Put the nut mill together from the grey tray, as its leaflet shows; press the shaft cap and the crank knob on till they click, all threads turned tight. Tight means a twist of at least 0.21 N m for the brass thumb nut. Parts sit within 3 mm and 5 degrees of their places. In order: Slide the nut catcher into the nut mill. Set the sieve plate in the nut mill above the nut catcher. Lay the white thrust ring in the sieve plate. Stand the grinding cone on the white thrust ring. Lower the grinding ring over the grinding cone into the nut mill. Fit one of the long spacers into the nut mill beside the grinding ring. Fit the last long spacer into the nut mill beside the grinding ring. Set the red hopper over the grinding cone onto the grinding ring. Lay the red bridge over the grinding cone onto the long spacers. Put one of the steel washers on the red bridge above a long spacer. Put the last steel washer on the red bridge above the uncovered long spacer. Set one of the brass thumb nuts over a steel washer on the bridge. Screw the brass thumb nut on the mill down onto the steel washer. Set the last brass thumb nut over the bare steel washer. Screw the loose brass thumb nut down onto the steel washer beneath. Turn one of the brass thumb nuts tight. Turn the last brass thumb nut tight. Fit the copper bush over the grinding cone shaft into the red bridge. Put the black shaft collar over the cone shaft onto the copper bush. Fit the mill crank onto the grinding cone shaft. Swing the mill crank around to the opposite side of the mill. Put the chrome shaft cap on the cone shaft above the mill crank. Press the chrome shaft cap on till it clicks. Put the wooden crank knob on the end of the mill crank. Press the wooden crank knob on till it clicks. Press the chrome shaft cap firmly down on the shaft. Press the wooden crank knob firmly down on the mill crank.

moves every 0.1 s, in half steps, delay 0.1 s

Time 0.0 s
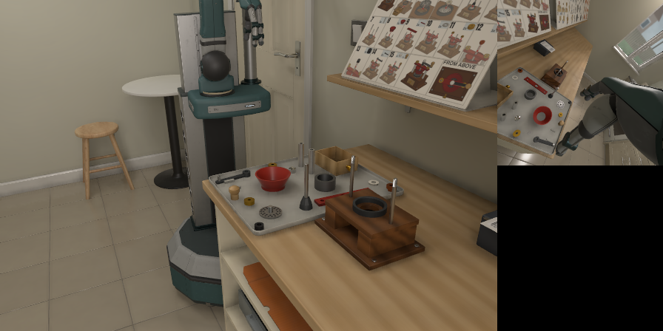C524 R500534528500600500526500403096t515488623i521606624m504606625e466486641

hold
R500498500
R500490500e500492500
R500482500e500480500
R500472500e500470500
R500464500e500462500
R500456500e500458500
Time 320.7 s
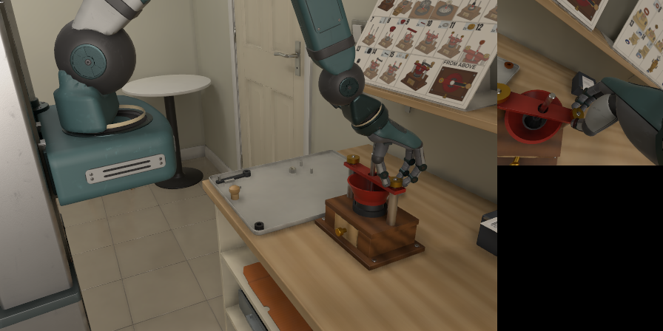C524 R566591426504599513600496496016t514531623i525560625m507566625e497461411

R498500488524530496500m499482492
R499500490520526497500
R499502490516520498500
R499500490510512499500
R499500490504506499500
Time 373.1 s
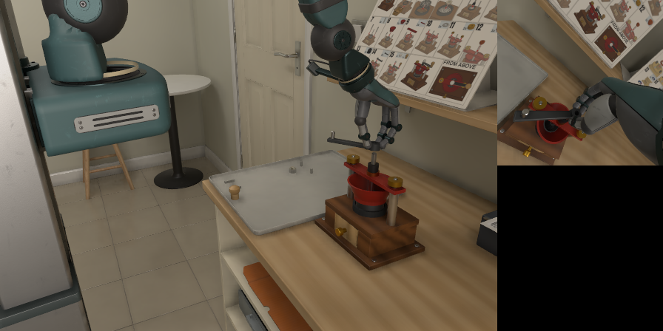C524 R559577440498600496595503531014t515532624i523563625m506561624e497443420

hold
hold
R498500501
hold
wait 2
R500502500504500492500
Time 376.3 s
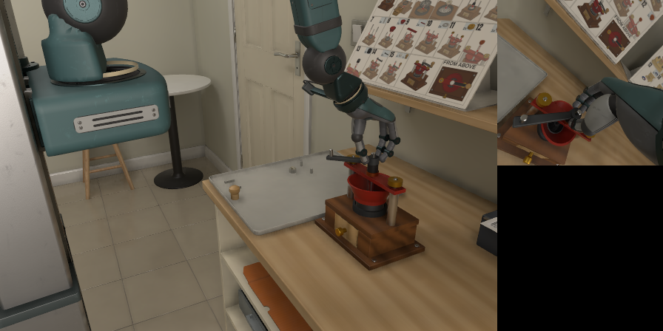C524 R559585440505600498595496530025t513527624i525567625m506567625e503450421

Ri499503500
hold
hold
hold
R491476505500498500500t501501501i500499501m500499501
R479454514502496499500t501504501i500496501m500496501
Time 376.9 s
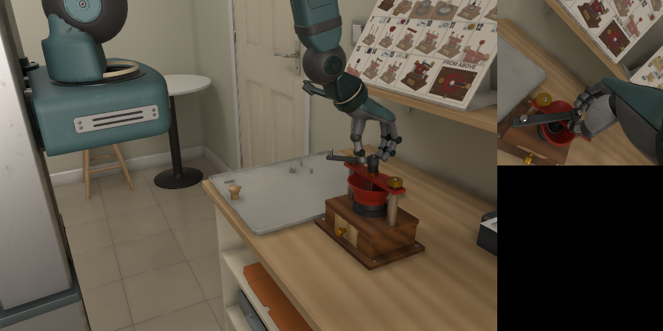C524 R559583441505600498595496530029t514524624i524569625m506569625e502448421

R453456529502492499500i500495500
R430476542504490499500i500497500m500498500
R429488546504488499500t501507498i500495498m500496498
R438492541504490499500t500501500i500499500m500499500
R454494531504492499500t500507498i500496499m500496499
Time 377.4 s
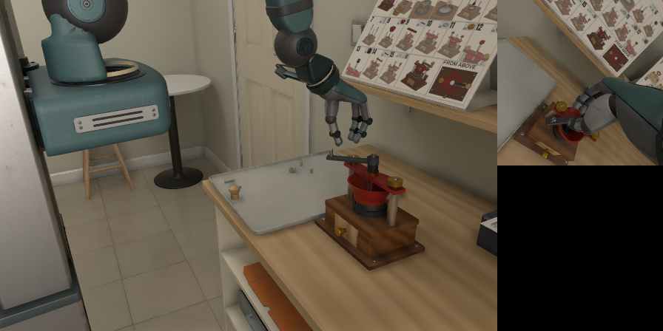C524 R544576450507600502592493538017t516531624i524563625m506564625e492441425

R469498521502494499500t501511497i499494499m500494498
R485498512t500498500i500501500m500501500
Rt499495502i500503501m500502501
Rt499493502
hold
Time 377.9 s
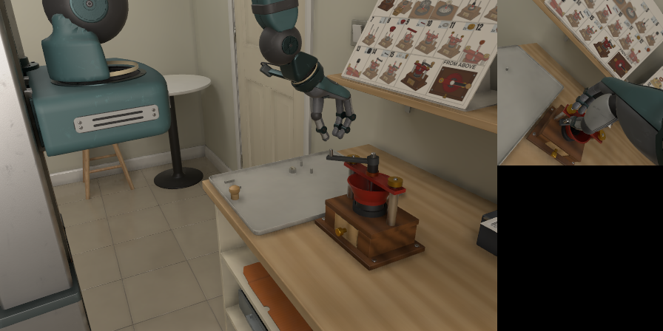C524 R540576452507600503591493540018t515530624i523563626m506563625e491440427

hold
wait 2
R497524497
R495544493500502500500
R495546493
R499534496
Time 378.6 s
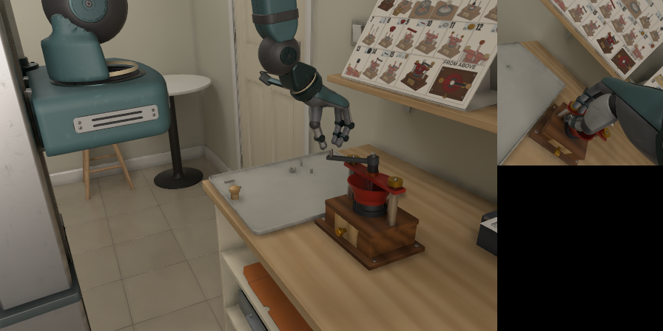C524 R539583452506600503592493540018t515530624i523563626m506563625e496445429

R499518498
R500506500
hold
Rt500505500i500494500m500495500
hold
Ri500494500m500495500
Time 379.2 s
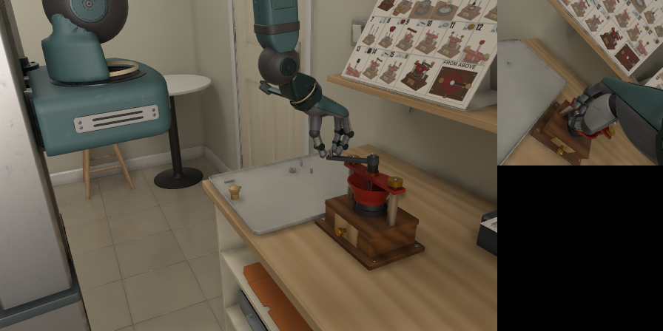C524 R539585451507600503591493540013t515533624i524561626m506561625e498447429

Rt500504500i500494500m500495500
Rt500504500i500494500m500495500
Rt500504500i500494499m500495500
Rt500504500m500500499
Rt500501499m500499499
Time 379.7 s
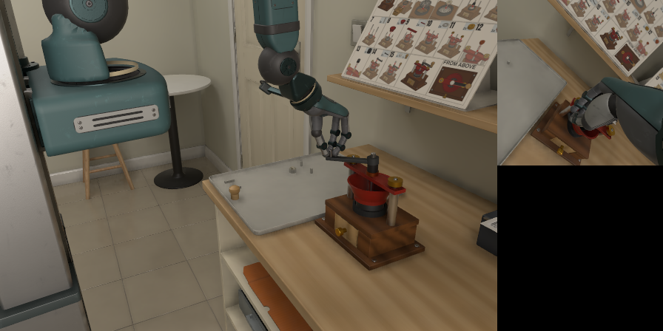C524 R539585451507600503591493540001t515538625i524552626m507555626e498447429

R499500496t500503499m500497499
R490498478500504500500
R480496456500510500500t500503499
R481498441500514500500t500504499i500498500
R490500436500516500500
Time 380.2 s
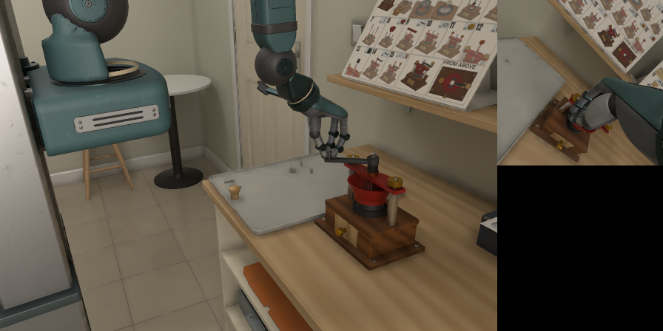C524 R537584446507600503593493536000t515539624i524551625m507555626e498446426

R500500434500518500500t501503499
R509500435500518500500i499498499
R520500436500518500500t501503499m499496498
R529500439498518501500
R540500444498516501500
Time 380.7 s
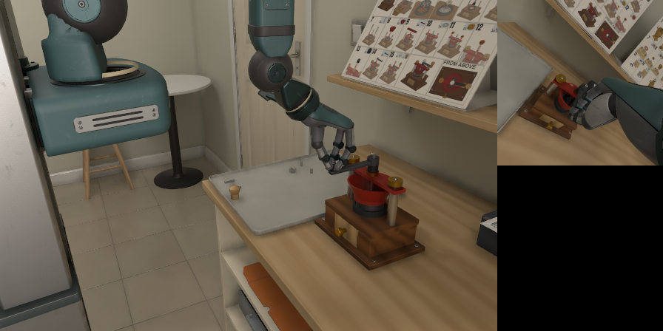C524 R538584430507600502598493520000t515540624i523549625m506554625e501446416

R546500450500514500500
R553498458500512500500
R558500465500510500500
R561500474500508500500
R564500484
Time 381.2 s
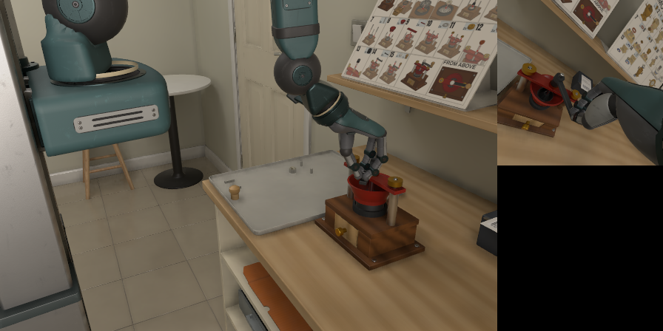C524 R553584418507600501599493508000t515541623i523549624m506552624e503447410

R566498494499502498500
R562500501
R549500506
R535498509500498500500
R517498507i500499500
